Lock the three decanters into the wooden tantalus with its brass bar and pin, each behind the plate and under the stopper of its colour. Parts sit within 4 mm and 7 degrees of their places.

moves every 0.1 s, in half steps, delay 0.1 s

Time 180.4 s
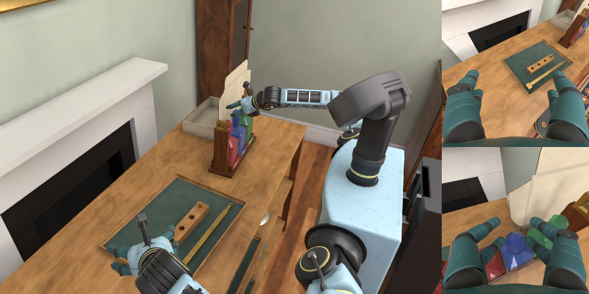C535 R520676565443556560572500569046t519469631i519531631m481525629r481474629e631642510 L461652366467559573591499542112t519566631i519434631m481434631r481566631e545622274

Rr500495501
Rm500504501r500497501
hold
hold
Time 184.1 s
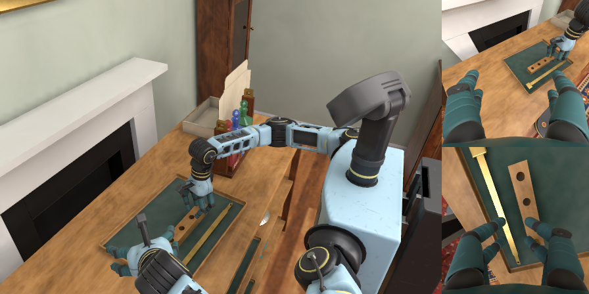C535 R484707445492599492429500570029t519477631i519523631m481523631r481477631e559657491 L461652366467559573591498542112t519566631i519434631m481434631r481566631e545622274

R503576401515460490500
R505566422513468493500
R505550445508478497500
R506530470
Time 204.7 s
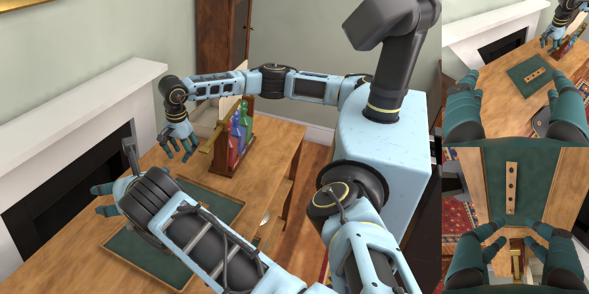C535 R472657457504600507410501545030t519477631i519523631m481523631r481477631e548605477 L461610366467559574591498542112t519566631i519434631m481434631r481566631e547582274

hold
hold
hold
R523496458
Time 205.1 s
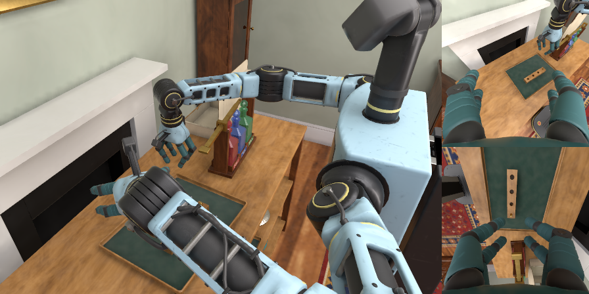C535 R470657452504600507411500546030t519477631i519523631m481523631r481477631e546605474 L461610366467559574591498542112t519566631i519434631m481434631r481566631e546582274

hold
hold
hold
hold
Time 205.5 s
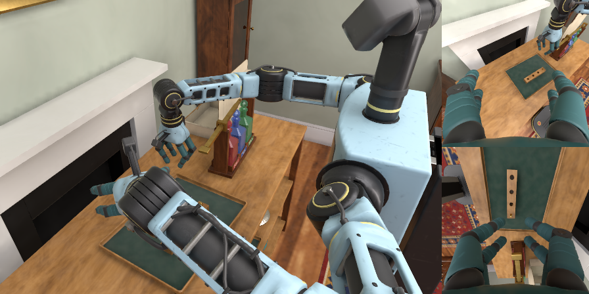C535 R470657452504600507411500546030t519477631i519523631m481523631r481477631e546605474 L461610366467559574591498542112t519566631i519434631m481434631r481566631e546582274

R526496458
hold
hold
R523494458
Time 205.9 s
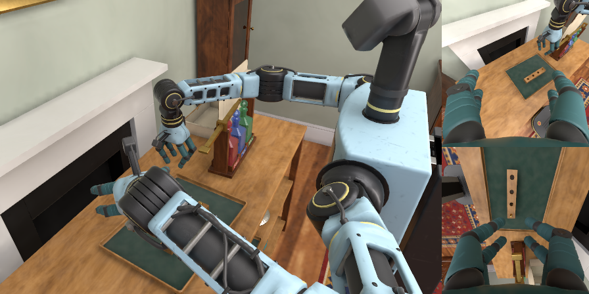C535 R470657452504600507411500546030t519477631i519523631m481523631r481477631e546605474 L461610366467559574591498542112t519566631i519434631m481434631r481566631e546582274

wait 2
B500498500
B500492501
B499484502
B499476503
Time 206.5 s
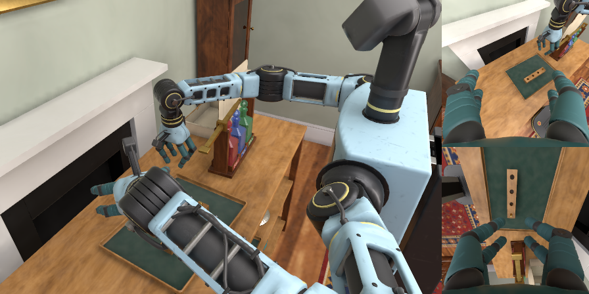C535 R470657453504600508411500546030t519477631i519523631m481523631r481477631e547605475 L462610366467559574591498542112t519566631i519434631m481434631r481566631e547582275

R528494461 B499467503
B499459504
R527494454 B499453505
B499447506
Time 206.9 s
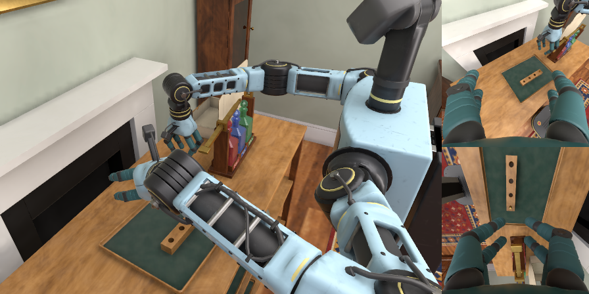C535 R476657465504600507411501546030t519477631i519523631m481523631r481477631e552605487 L468610377466559573590498543112t519566631i519434631m481434631r481566631e554582286

B498441506
R525494455 B498437506
B498434507
B499431507
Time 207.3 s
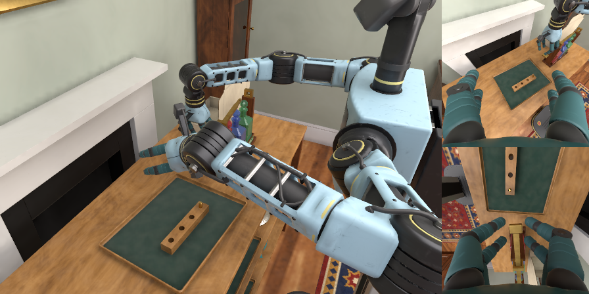C535 R486657484504600508410500544030t519477631i519523631m481523631r481477631e561605508 L479610397465559573589498545112t519566631i519434631m481434631r481566631e567582308

L511500497 B498429507
B498429508
B498430508
R524494460 B499432507
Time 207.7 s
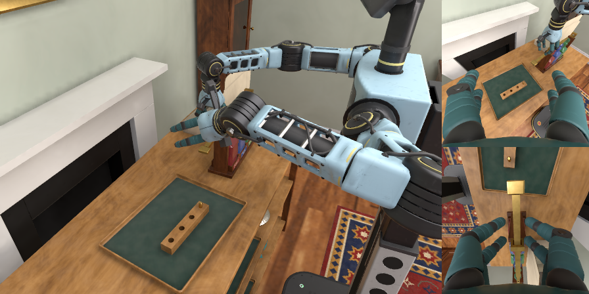C535 R497657509504600507409500541030t519477631i519523631m481523631r481477631e572605534 L493610422463559572588498547112t519566631i519434631m481434631r481566631e582582334

B499435507
B498439506
R523496464 L511504494 B498443506
B499449505
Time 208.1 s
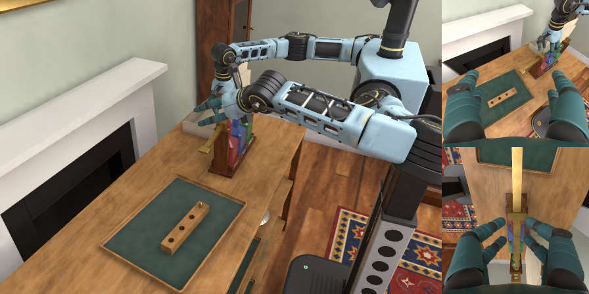C535 R507657532503600507408500539030t519477631i519523631m481523631r481477631e581605559 L505610446461559571587498549112t519566631i519434631m481434631r481566631e596582359

B499455505
B499462504
B499470503
B499479502
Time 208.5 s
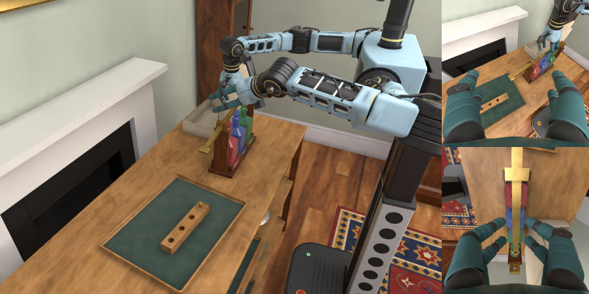C535 R514657549503600507407500538030t519477631i519523631m481523631r481477631e588605577 L513610463460559570586498550112t519566631i519434631m481434631r481566631e606582377

B500487502
hold
hold
hold
